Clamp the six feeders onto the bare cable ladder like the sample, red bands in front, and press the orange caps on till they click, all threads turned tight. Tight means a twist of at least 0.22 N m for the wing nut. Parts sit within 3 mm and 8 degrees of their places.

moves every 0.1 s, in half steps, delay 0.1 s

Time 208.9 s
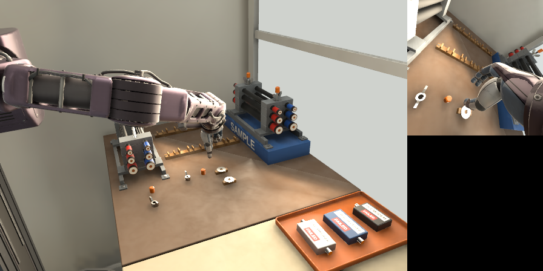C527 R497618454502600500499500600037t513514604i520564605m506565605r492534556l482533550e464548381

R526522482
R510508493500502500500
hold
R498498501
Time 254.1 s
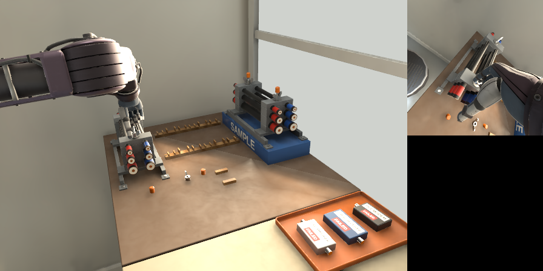C527 R440594448507596472476529593052t513490603i516572608m505537563r491533556l482533550e452530375

R520502513506500500500i498513498
R526504509506502500500i496517496
R529504506506502500500i493516496
R531504506506504498500i491518494
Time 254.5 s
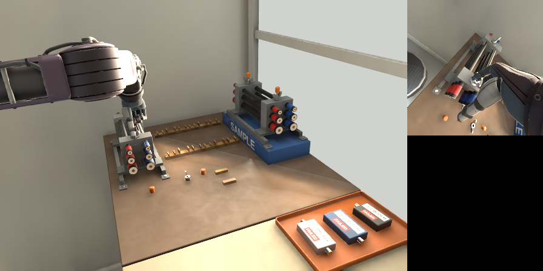C527 R442594448506597475475526593053t513490603i521573608m505537563r491533556l482533550e452532375

R533504505506504498500i489518493
R533506505506506498500i486519492
R535506505508506498500i483518491
R535504505i480517491
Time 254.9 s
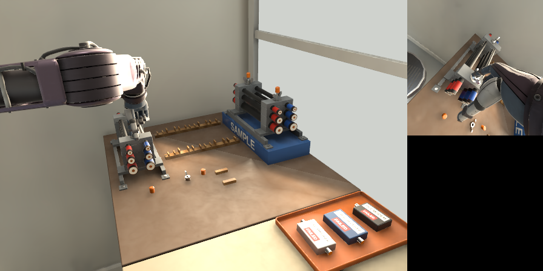C527 R444595447505597477473523593057t513490603i526582606m505537563r491533556l482533550e452533372

R533504505503508497500i476514491
R531502506i471510492
R529502506i467506493
Ri464503494
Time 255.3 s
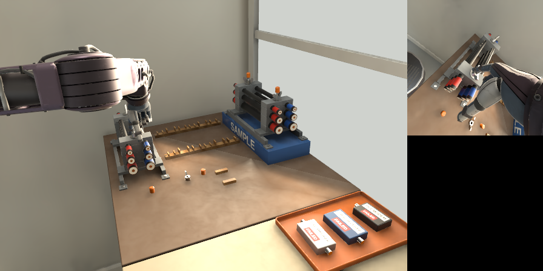C527 R446595445506598480471521593062t513490603i533593602m505537563r491533556l482533550e452534369

Ri461500495
Ri461498496
Ri461497497
R524502510i461495498
Ri462495498
Ri462494499
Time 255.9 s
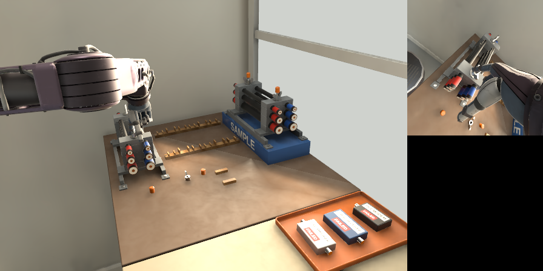C527 R447595445506598480471521593063t513490603i534593602m505537563r491533556l482533550e452534369

R524492510i462494499
R520472511i463494499e499474502
R520452513
R520436513i463492500
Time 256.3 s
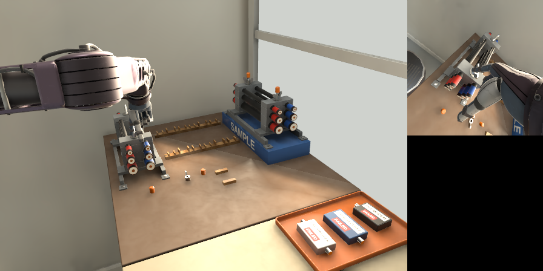C527 R447594445506597478471523593061t513490603i534590603m505537563r491533556l482533550e452533369

R516448512
Ri498501499
R494492502i502503499
Ri503504499
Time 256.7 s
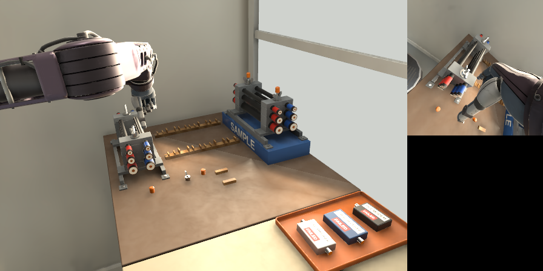C527 R450586446506598480475521595058t513490603i509585605m505537563r491533556l482533550e452528368

Ri502504499
R494500500i503504499
R480498497498500499500
R463498496496500499500
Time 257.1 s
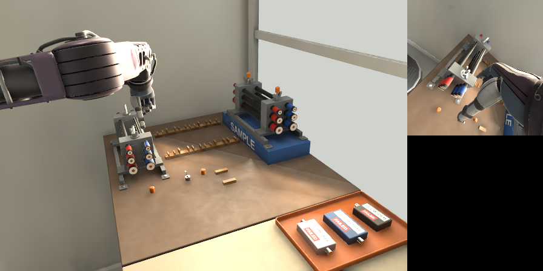C527 R450586446506598480476521595059t513490603i512587605m505537563r491533556l482533550e452528368

R448498494494500500500
R444502493494500500500
R457520494493500498500
R475538499493500498500
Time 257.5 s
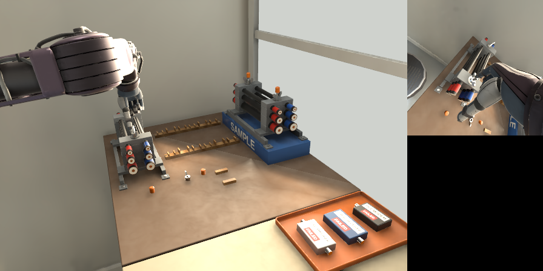C527 R441586445506597476476525594059t513490603i513586605m505537563r491533556l482533550e451527369

R490548501493500498500e502512514
R495542506
R500524515498500499500
R503506524
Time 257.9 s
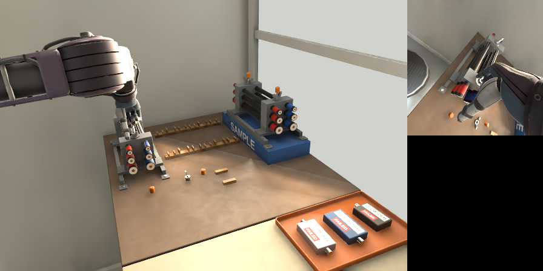C527 R439594445507596472476529593059t513490603i513586605m505537563r491533556l482533550e452529372

R507498525500500500500
R512500519502500501500
R518502513504500501500i498506498
R523502508506500500500i497508497
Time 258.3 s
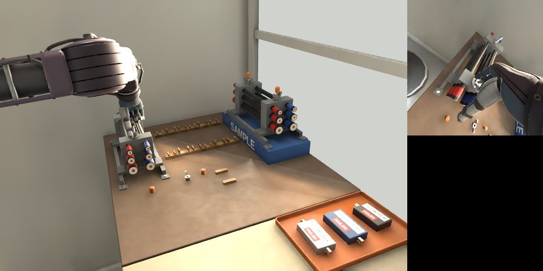C527 R440595449507596473476528593058t513490603i515583606m505537563r491533556l482533550e452530376

R524502503506502500500i497509497
R523502502506502500500i497508497
R525504499506502500500i495508497
R527504499506504500500
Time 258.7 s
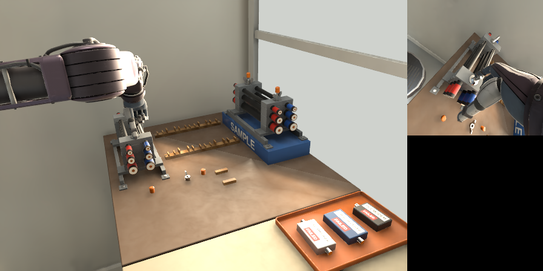C527 R443595449506597476475525594060t513490603i518587605m505537563r491533556l482533550e452532374

R526504497506504500500i492505497
R526504495i490504498
R527504494i488502498
R527504494i487500499
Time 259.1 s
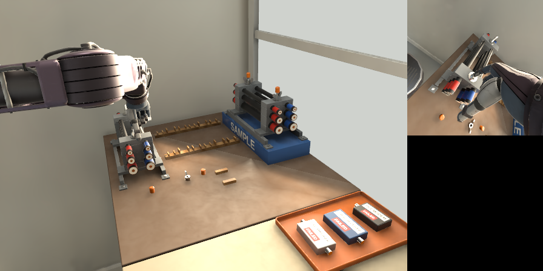C527 R446595447505598480474521594063t513490603i521594602m505537563r491533556l482533550e452533371

R524504495i486495501
R524504495i485492502
R524504495i484489503
Ri483487503
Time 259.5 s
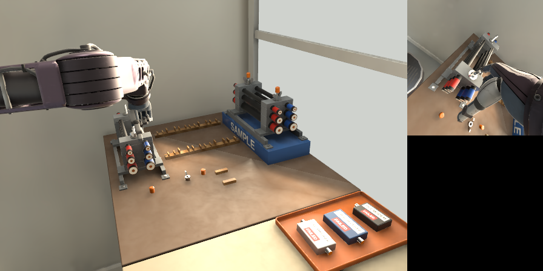C527 R446595447505598480472521594066t513490603i521599600m505537563r491533556l482533550e452534370

Ri483485504
Ri482483504
Ri482480505
Ri481478505
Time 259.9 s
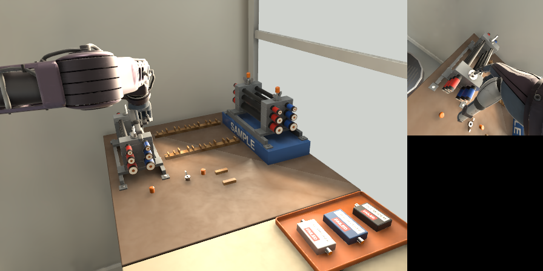C527 R446595447505598480472521594066t513490603i521599600m505537563r491533556l482533550e452534370

Ri481476505
Ri482475505
R516502499i481474505
R504498507i482473505
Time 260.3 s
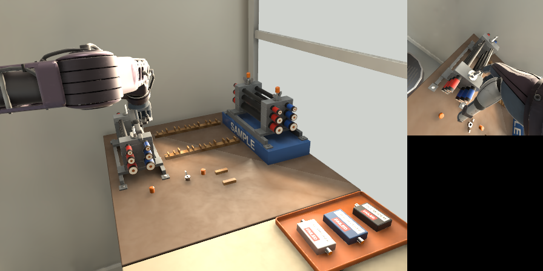C527 R446595447505598480472521594064t513490603i520596601m505537563r491533556l482533550e452534370

R493488512i483473505
R489472513i486475503e498474509
R495458510i490480502e498470507
R501448504i492484501e498470499
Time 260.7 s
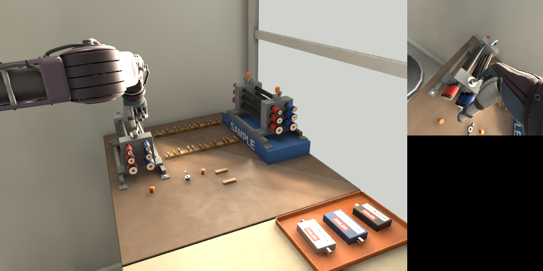C527 R442593450505598479473522594057t513490603i509582605m505537563r491533556l482533550e452532372

R501460498i493492500e498478492
R498478499i497508498e498486494
Ri501516497
Ri502514497
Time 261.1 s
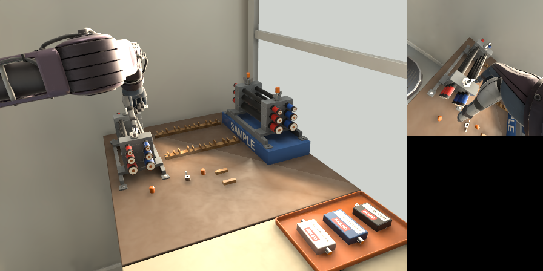C527 R443586450505598479476521595053t513490603i510575607m506537563r491533556l482533550e452528372

Ri502511497
R498500501502500499500t500505501i502497500
R497500503502494501500t500516501i501487501
R496500507503486503500i501485501
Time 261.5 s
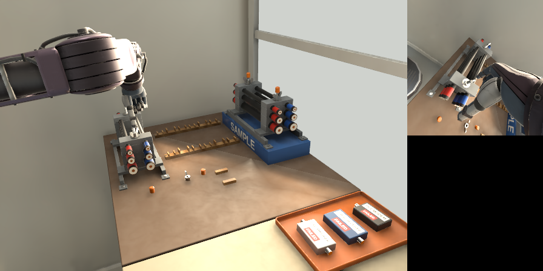C527 R443586450505598480476521595055t513493604i512583605m505537563r491533556l482533550e452527372

R495500512505476503500t500512500i501488500
R496502514506468505500t500511500i500490500
R496504514507462504500t500513500i500489500
R496504514508460506500t500512500i500488500
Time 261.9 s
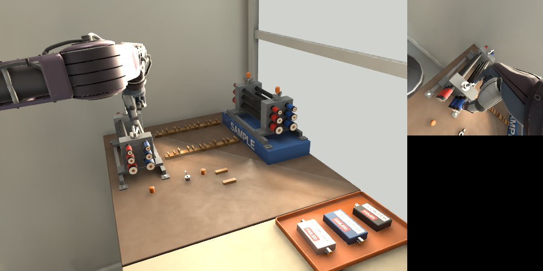C527 R443586452506599484460517590030t513510605i513567606m505537563r491533556l482533550e452530373

R494504516508460506500t500510500i500489500
R494502516508460506500t500509500i500494500
R494502516508460506500t500501499i500497499
R496502514508460506500t500506498i501492498m500500498r500501499l500500499e498516528
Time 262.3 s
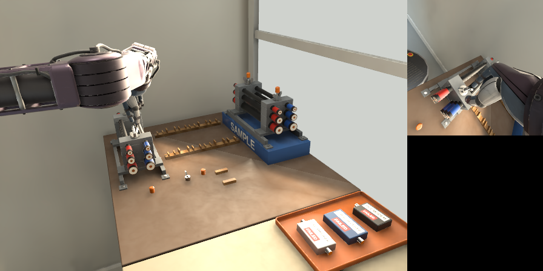C527 R442587455505599491436510576011t513522605i513555606m505537563r491533556l482533550e452535377

R496504514508460506500t500501500i500497500m500499500r500501500l500499500
R496504516507462504500t500505499i500495499m500500499r500500499l500500499
R496504516507462504500t501508498i501493498m500500497r500500497l500500498e495506535
R496502514506464505500t500500501i500501500m500500501r500500501l501500500e494496535
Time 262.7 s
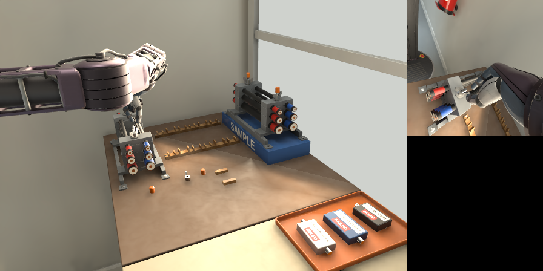C527 R442588458502600497418504557005t513525604i513550604m506537562r492534555l482533550e451539383

R497502511506472505500i499505501m500500501r500500501l500500501e495492533
R496500509503480503500
R497502503502488501500
hold
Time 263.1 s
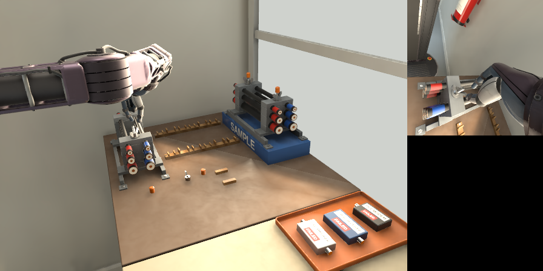C527 R442589460500600500410500543007t513525605i513552605m506537562r492534555l482533550e450538389

hold
hold
hold
R498514501499502498500
R498528501
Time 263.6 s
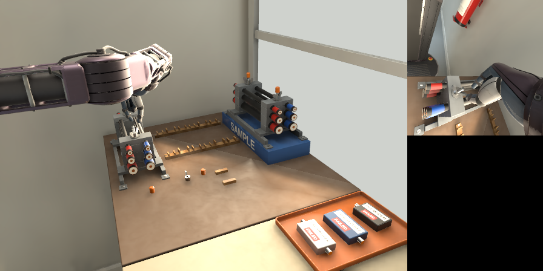C527 R442589460500600501409499541008t513524605i513553605m506537562r492534555l482533550e450538389

R498538499498500499500
R498536499498500499500
R496524501
hold
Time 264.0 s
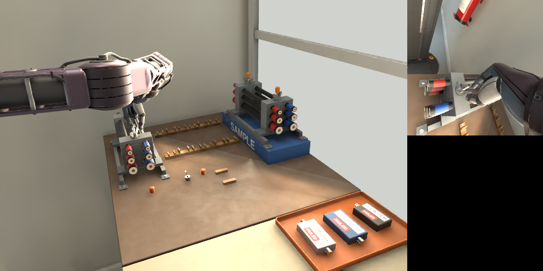C527 R442595460500600500409500541008t513524605i513553605m506537562r492534555l482533550e450542390

R496500501
Rt500507500i500497501
hold
Rt500507499i501495500
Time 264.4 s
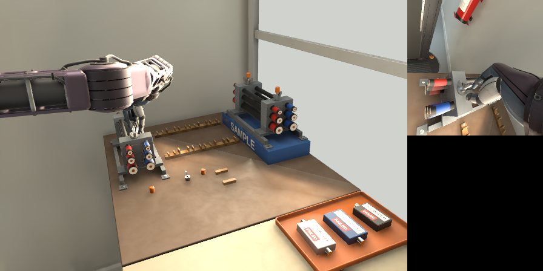C527 R442596460501600500409501541007t513526605i513553605m506537562r492534555l482533550e450542390

Rt500506500i501493500
Rt500506500i501493500
Rt500500499i501494499
Rt501510495i502489495
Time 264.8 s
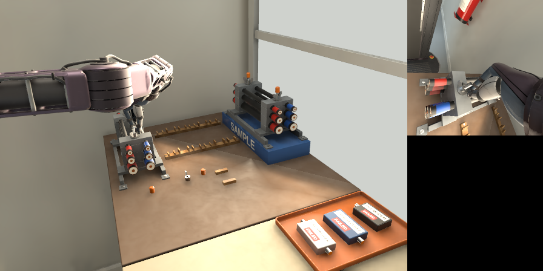C527 R442596460501600500409501541000t513532605i514547606m506537562r492534555l482533550e450542390

Rt503524488i505477487m500500498r500500498l501500498
Rt505535479i507468478m500500497
Rt505535479i507468478r500500497
Rm500500497l501500498
Rr500500498
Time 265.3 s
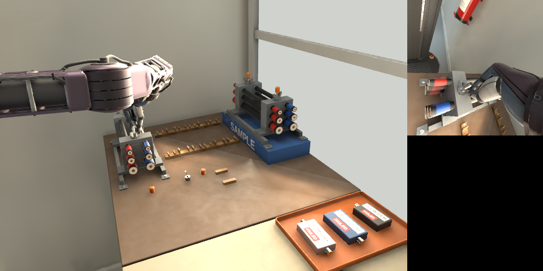C527 R442596460501600500409501541000t513534604i514544605m506537559r492534553l482533548e450542390

Rm500500497r500500498l500500498
Rr500500498l500500498
R496496499
Rm500500498r500500498l500500498
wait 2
R507496496500504500500t506534479m500501498r500501499l500501499
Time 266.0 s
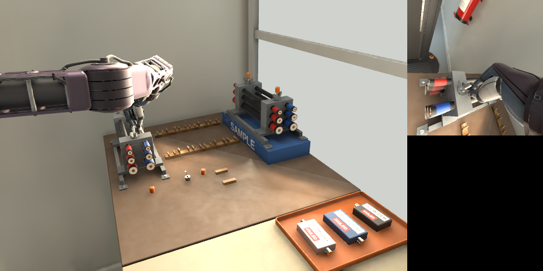C527 R442596460500600500409501541000t513534604i514544605m506537555r492534549l482533544e450542390

R516496491500506500500
R518496491499508498500
R514496492499508498500t505530481i508465476r500501499l500501499
R512496492499510498500t505527483
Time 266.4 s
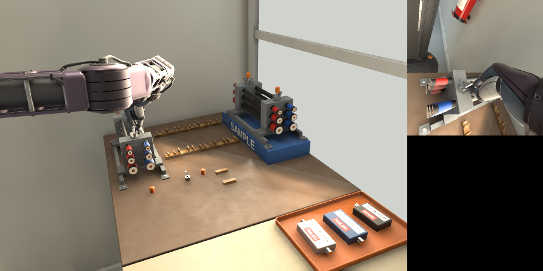C527 R443596459500600499410500544000t513538603i514548606m506538553r492534548l482534543e450543389

R510496493502510499500
R510496493501510498500e504490484
R512496490499510498500t505525484r499501499e503488489
R512496490499510498500
